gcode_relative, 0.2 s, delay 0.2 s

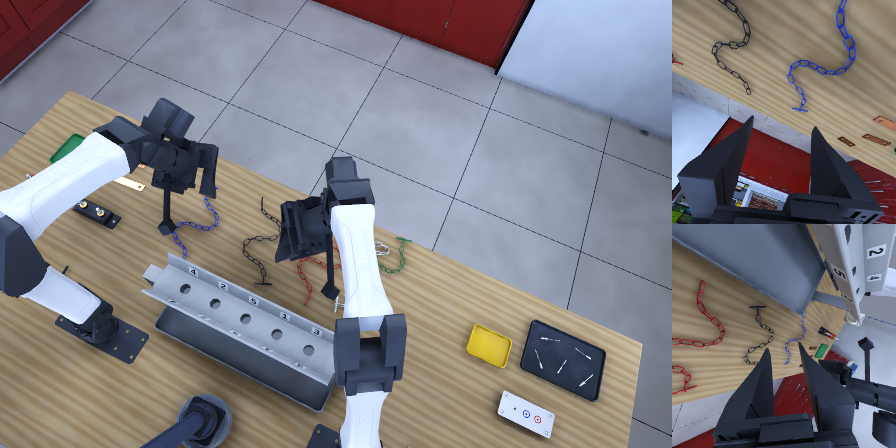R 331 -12 959, -26 64 -73, -60 48 63, 37. L 386 238 934, 40 -8 -91, -21 96 -18, 75. Camera 55 -198 1788, 42 14 -90, 42 -90 6

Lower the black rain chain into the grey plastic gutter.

T1 G91 G1 X0.5 Y13.6 Z-15.3 A-1.6 B-8.1 C11.8 S30.0
